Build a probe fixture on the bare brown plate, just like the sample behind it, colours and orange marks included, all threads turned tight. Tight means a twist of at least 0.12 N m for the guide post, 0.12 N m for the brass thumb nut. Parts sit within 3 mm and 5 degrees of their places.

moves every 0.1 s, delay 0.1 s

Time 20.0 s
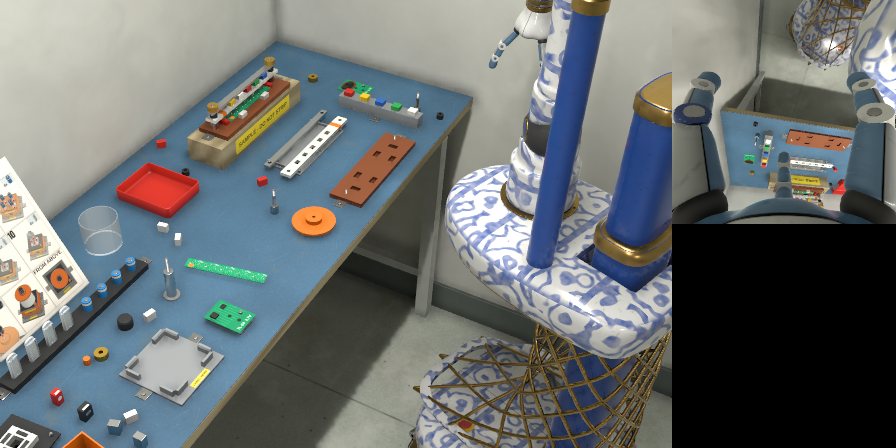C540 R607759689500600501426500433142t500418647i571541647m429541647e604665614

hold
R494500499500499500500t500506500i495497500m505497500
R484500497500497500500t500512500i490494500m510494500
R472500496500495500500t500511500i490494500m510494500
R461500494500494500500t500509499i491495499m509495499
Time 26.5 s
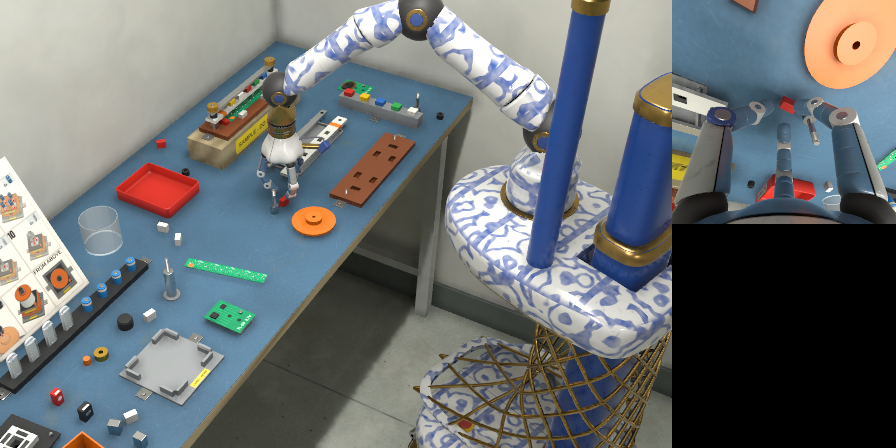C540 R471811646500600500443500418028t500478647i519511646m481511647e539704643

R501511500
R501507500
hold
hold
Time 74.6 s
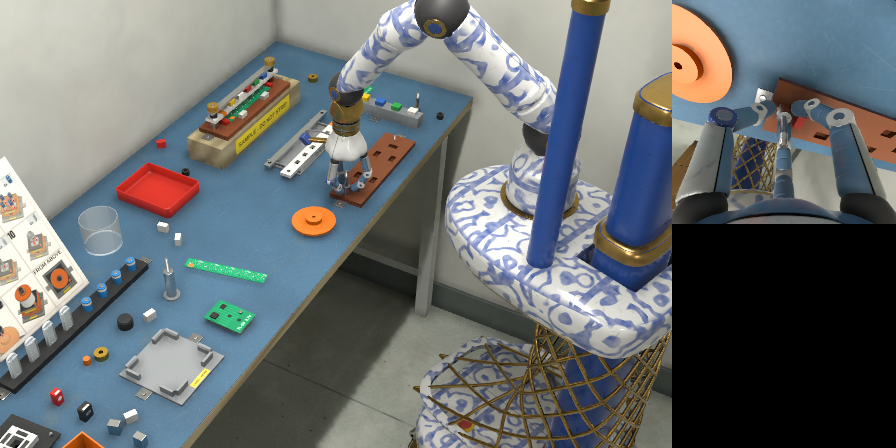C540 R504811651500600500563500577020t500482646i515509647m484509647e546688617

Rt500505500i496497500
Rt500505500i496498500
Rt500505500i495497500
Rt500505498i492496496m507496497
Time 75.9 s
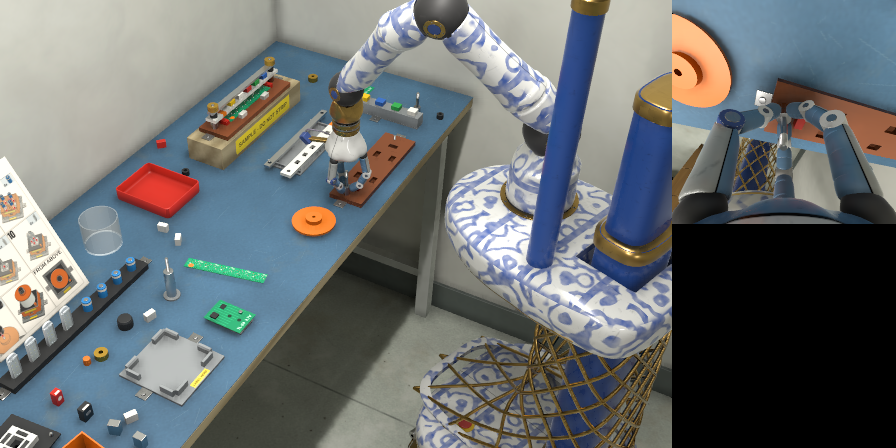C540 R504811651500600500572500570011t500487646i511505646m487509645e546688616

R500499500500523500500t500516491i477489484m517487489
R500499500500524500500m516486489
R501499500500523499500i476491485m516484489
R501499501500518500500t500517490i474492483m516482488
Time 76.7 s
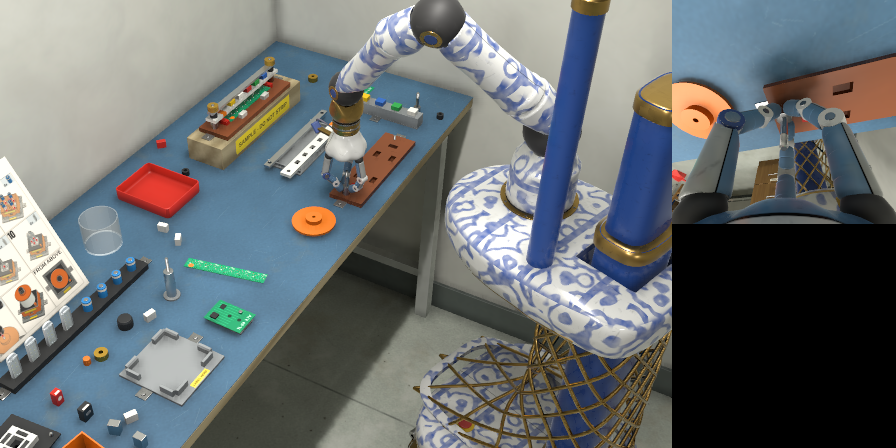C540 R504811651500600500597500526011t500488645i512501645m490512645e544690612

R501499500500508500500t501523485i467493476m521474479
R501499500500508500500
R501499499500509500500t501523485i466495476m520473479
R500499499500509500500t501523485m519472479
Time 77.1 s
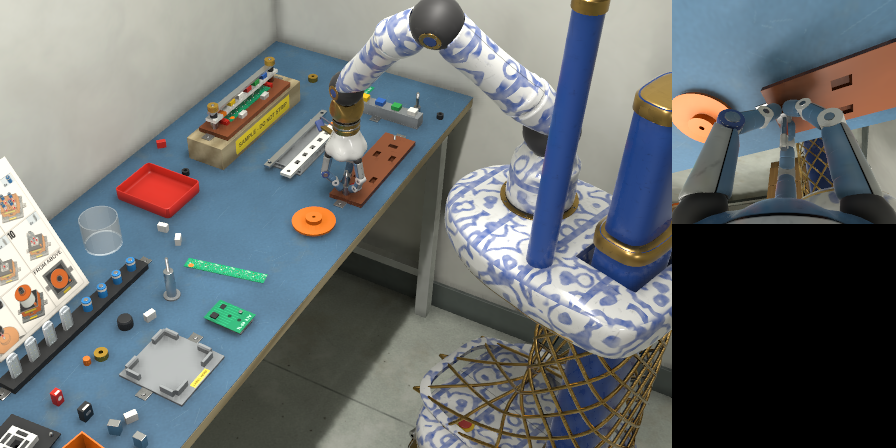C540 R504811652500600499599500515010t500488645i512500645m490512645e543690611

R500499499500508500500
R500499499500508499500t501523486i467497477m519470479
R500499498500509499500t501523485i467498477m518469478
R500499498500509500500t501523485m518468478
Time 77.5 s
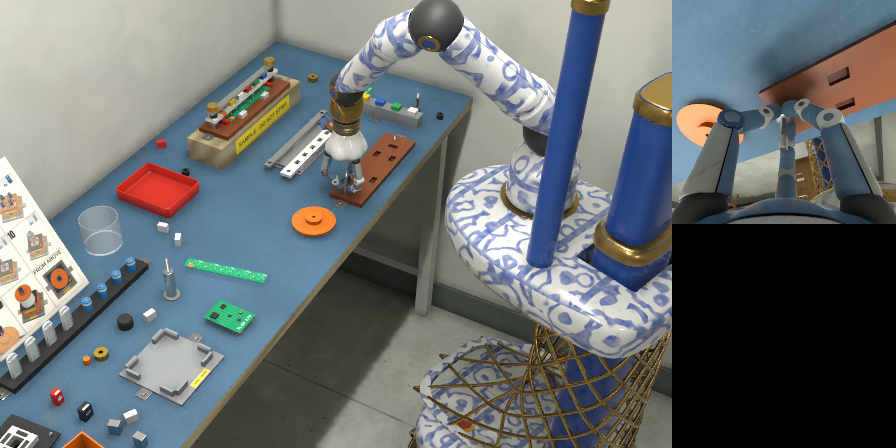C540 R504811652500600500600500502010t500488645i510500645m490513645e543691609

R500499498500508500500t501523486i467500478
R500499498500508500500t502523485m517467477
R500499498500509500500t502523485i467501478m517466477
R500499498500509500500t502523485i466502478m517465477
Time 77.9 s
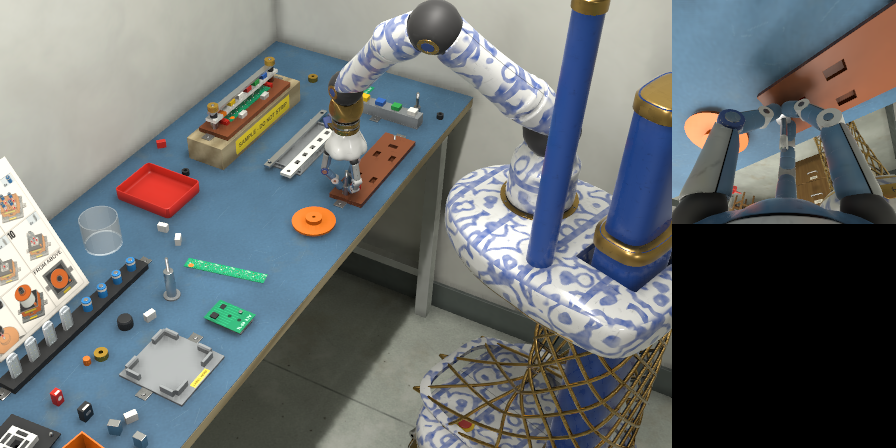C540 R504811652500600500600500491010t500488645i510500645m490513645e542691609

R500499498500508500500t502523485m516465477
R500499498500505500500t502523485i466503479
Rt502523485
R500499498500501500500t502523485i466504479
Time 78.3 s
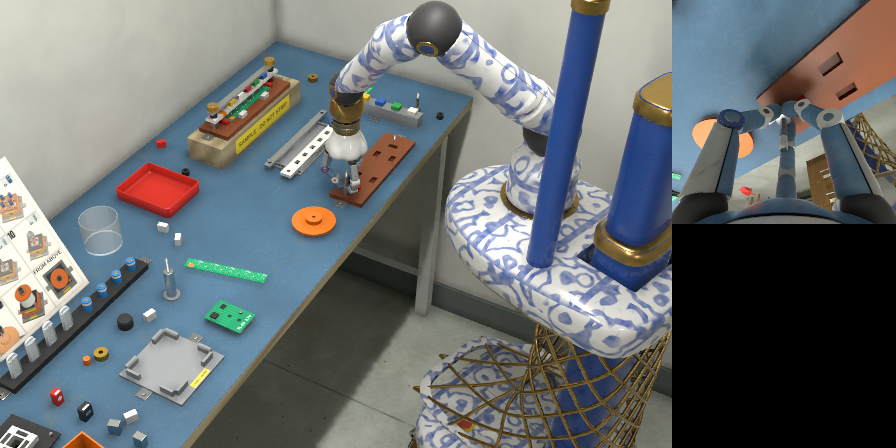C540 R504811652500600500598500482009t500488645i510500645m490513645e542692608

Rt502523485m517464476
Rt502518490i472502484m515471483
Rt501506497i492499496m507491496
Rt500499500i501500500m499500500
Rt500499500i501501500m499500500
R500499498t500499500i500502500m497500500
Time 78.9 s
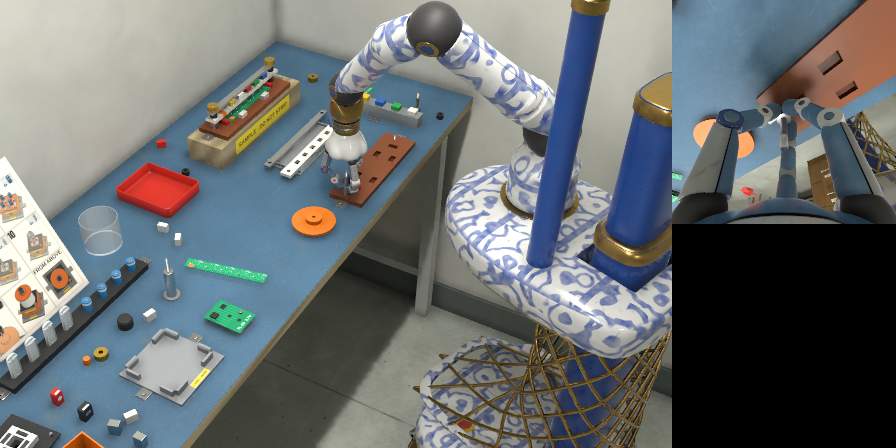C540 R504811652500600500598500481014t500486646i513499645m490515645e542692608

Rt500498499i500502499m497500500
Rt500495500i503506500m494500501
Rt500493500i506508500m493499501
Rt500495501i506509501m495498501
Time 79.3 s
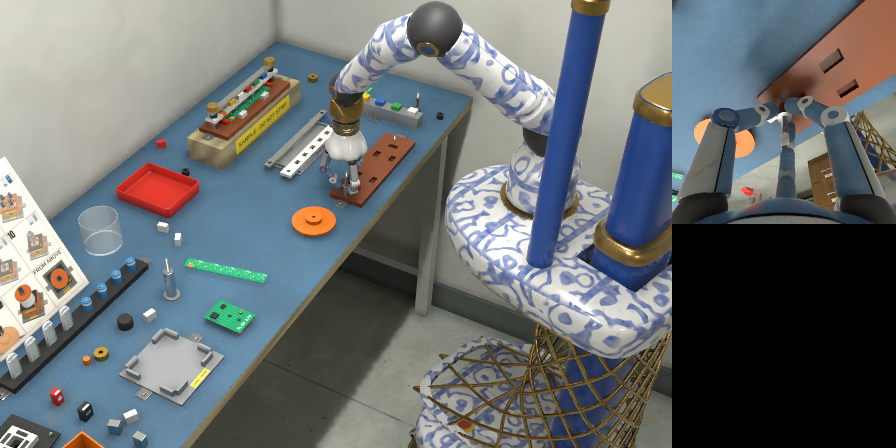C540 R504811651500600500598500481022t500481645i516504645m484514646e542692607

Ri503508501m498497501
Ri500504501m499498501
hold
Ri500502501
Rm500499500
hold
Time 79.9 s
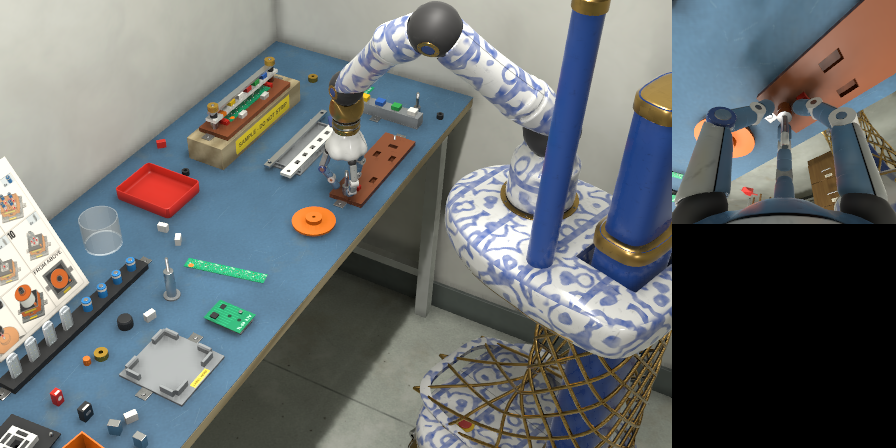C540 R504811651500600500598500481026t500479646i518510646m481511647e542692607

hold
R500495500
R500489500i502502501
R500482500i501500501
R500477500i500499500
R500475501
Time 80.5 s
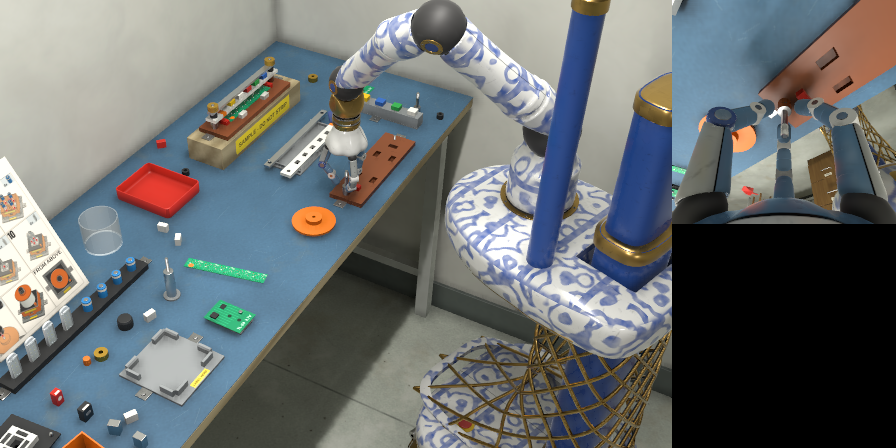C540 R504805651500600500598500481027t500479646i519512647m482511647e546688606

R500475501t500499501m499500500
R500478500
R500484499
R500491500
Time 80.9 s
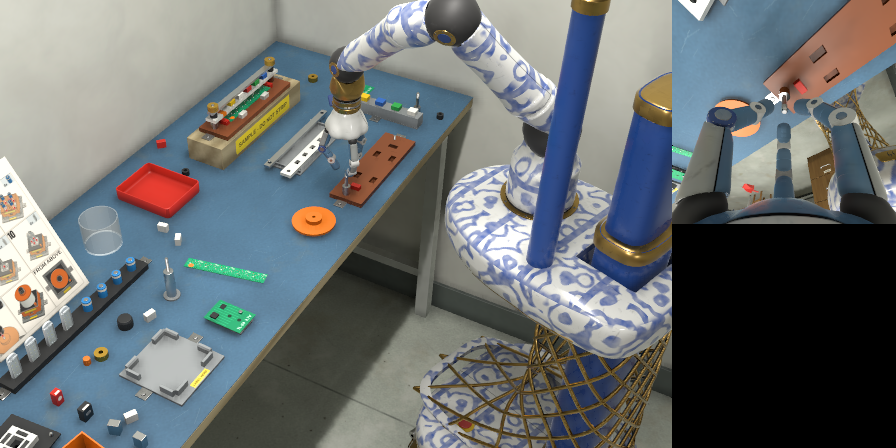C540 R504796651500600500598500481028t500478647i519511647m481511647e551684605

hold
hold
hold
R500498500
R500491500e499493497
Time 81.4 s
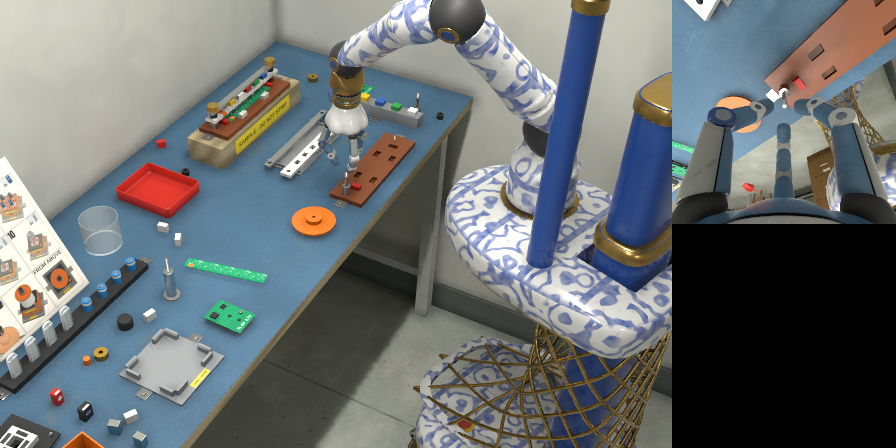C540 R504794651500600500598500481028t500478647i519511647m481511647e551684605

R500482500e499484497
R500476500e500478499
R500475500e502477500
R500477500e501478500
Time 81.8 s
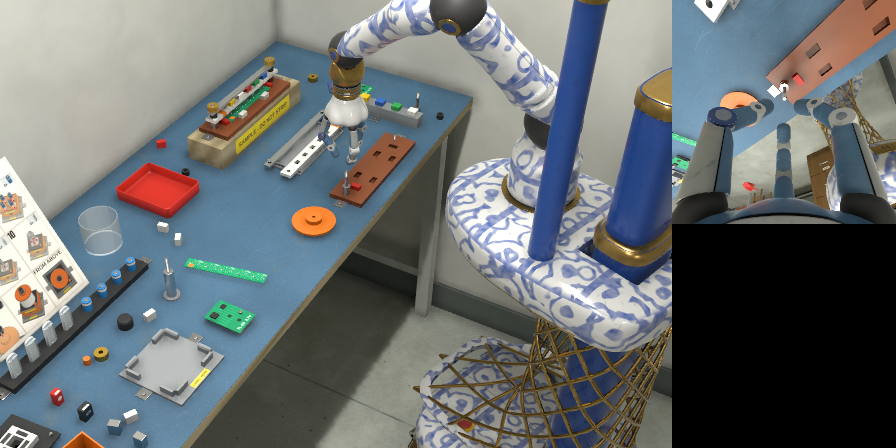C540 R504786651500600500598500481028t500478647i519511647m481511647e551676604

R500483500e498481500
R500492500e497488500
hold
hold
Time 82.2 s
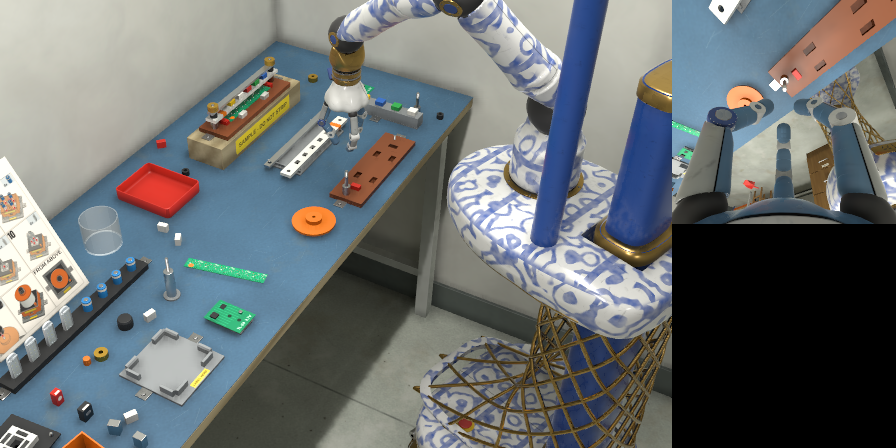C540 R504780651500600500598500481028t500478647i519511647m481511647e551670605

hold
hold
hold
B503504503
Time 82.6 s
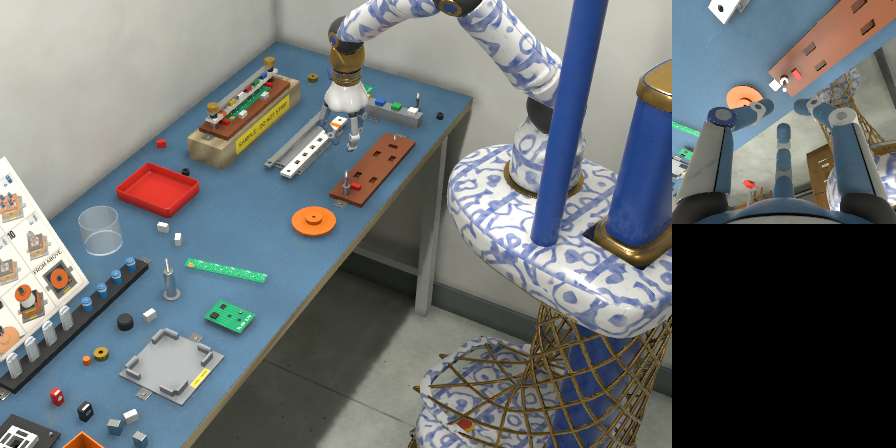C540 R504780651500600500598500481028t500478647i519511647m481511647e551671605

B510511509
R499500500 B517520515
B524529522
B529537528
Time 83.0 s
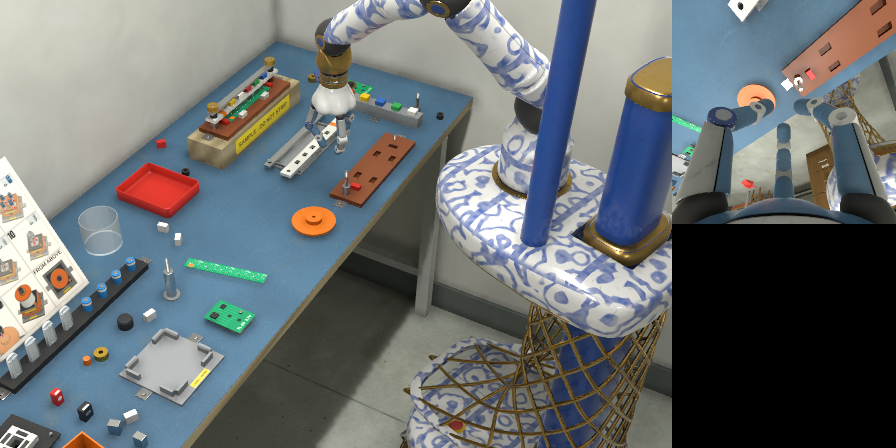C540 R492780646500600499599500485028t500478647i519511647m481511647e540670602

B534542532
B539548536
B541552539
B542554541
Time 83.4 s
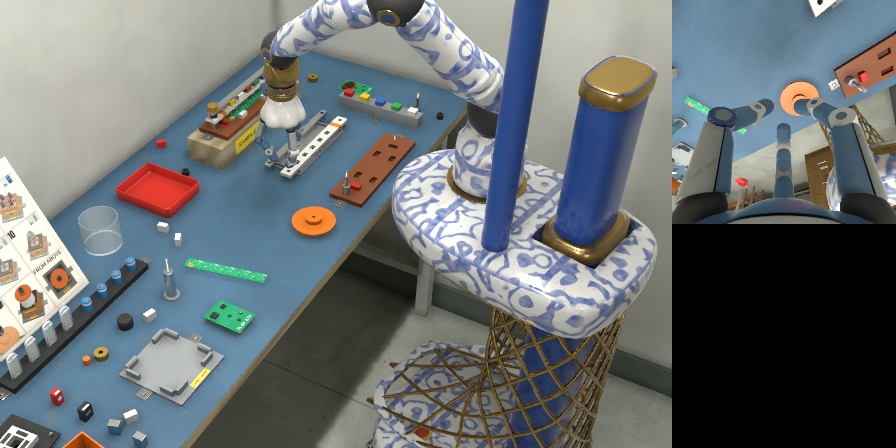C540 R463780632500600499600500496028t500478647i519511647m481511647e516670592

B542553540
B541551539
B538548536
B534542532
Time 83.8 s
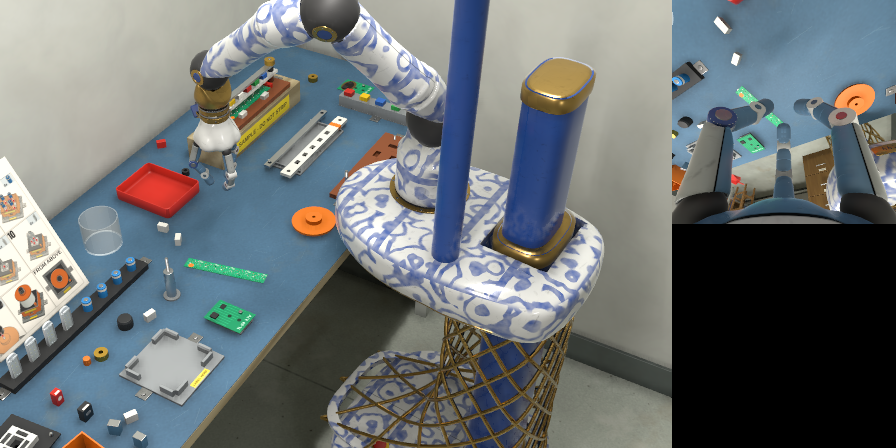C540 R433781612500600500600500507028t500478647i519511647m481511647e491670579

B529536527
B524528522
B517520515
B509511509
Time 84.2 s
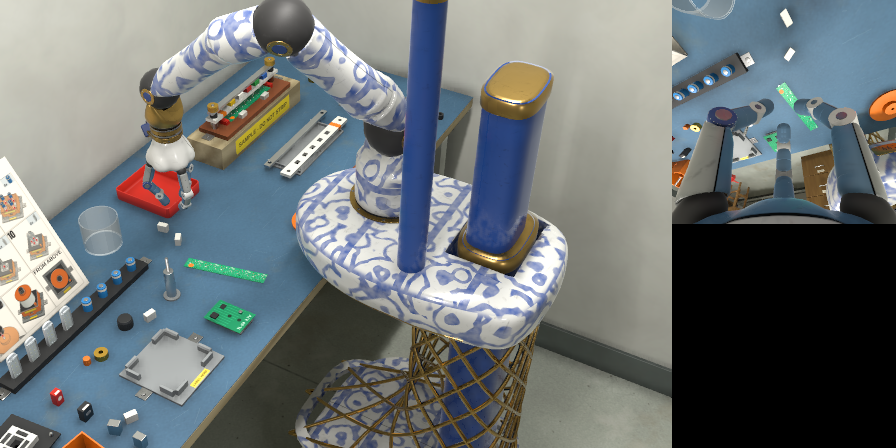C540 R417780599500600500599500514028t500478647i519511647m481511647e476670570

hold
hold
hold
hold
